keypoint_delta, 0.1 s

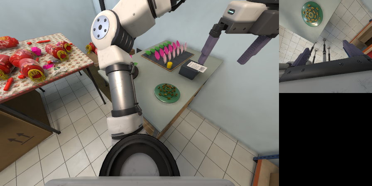R 245 146 251, 0 100 0, 100 0 0, 110. Base. Head 0 50. Camera 453, 0 77 64, 100 0 0

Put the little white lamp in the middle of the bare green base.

R500500500 B499468515
